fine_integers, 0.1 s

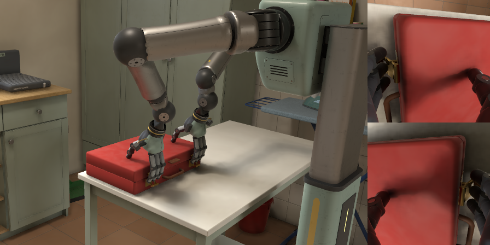R 465 42 82, 38 2 -92, -92 -4 -39, 110, tips 0 -64 145, 23 62 146, 0 63 146, -23 63 147. L 452 294 82, 38 3 -92, 92 5 38, 111, tips 0 65 145, 23 -63 146, 0 -64 147, -23 -63 146. Base. Camera -545 1283 662, 61 -74 -28, -76 -65 6
46482,4181,8235,-20462,19554,-3932,10965,0,-6407,14456,2303,6246,14643,0,6329,14589,-2303,6299,14706,45174,29402,8235,19608,20671,4150,11097,0,6471,14526,2303,-6313,14637,0,-6397,14691,-2303,-6319,14632,0,0,0

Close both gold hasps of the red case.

46879,4159,8060,-20393,19487,-4035,10964,0,-6422,14448,2303,6334,14722,0,6279,14598,-2303,6336,14697,45568,29378,7939,19542,20603,4255,11008,0,6471,14426,2303,-6321,14629,0,-6370,14713,-2303,-6324,14713,3,-1,1
